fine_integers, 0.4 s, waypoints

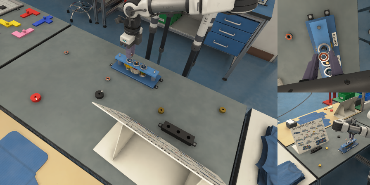R 563 -62 111, 0 0 -100, -100 -2 0, 25. Base. Camera 1132 273 662, -56 -26 -79, -52 85 9
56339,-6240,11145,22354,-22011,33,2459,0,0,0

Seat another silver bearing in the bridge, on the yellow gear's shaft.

56244,-6261,10570,22268,-22097,154,0,47,4,0
